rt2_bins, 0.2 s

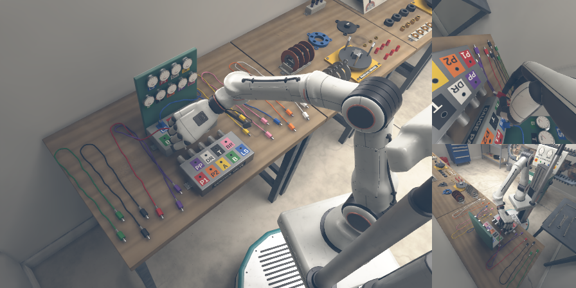R 497 451 103, 35 37 -86, -55 83 13, 0, tips 25 50 155, 26 80 157, 9 62 98, -14 58 87, -30 57 79. Base. Camera -175 574 1059, 54 -21 -82, -30 -95 5

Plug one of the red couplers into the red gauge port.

0 160 118 139 149 89 138 255 128 130 128 129 127 128 128 128 127 127 129 128 128 128 127 128 128 128
